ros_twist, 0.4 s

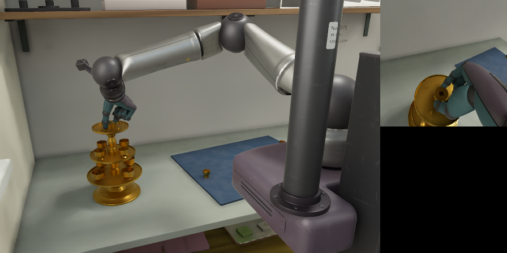R 558 377 247, 30 31 -90, 70 -71 -1, 14, tips 15 26 124, 15 66 125, 7 45 63, -10 42 56, -22 41 51. Base. Camera -417 456 569, 89 -31 -34, -33 -94 -1

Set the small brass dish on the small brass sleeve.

twist: {linear: {x: 0.001, y: 0.001, z: -0.025}, angular: {x: 0.00, y: 0.00, z: 0.05}}
gripper: {position: 0.000}
thumb: {thumb_x: 0.000, thumb_y: 0.000, thumb_z: 0.000}
index: {index_x: 0.000, index_y: 0.000, index_z: 0.000}
middle: {middle_x: 0.000, middle_y: 0.000, middle_z: 0.000}
ring: {ring_x: 0.000, ring_y: 0.000, ring_z: 0.000}
little: {little_x: 0.000, little_y: 0.000, little_z: 0.000}
cmd_vel: {linear: {x: 0.000, y: 0.000}, angular: {z: 0.000}}
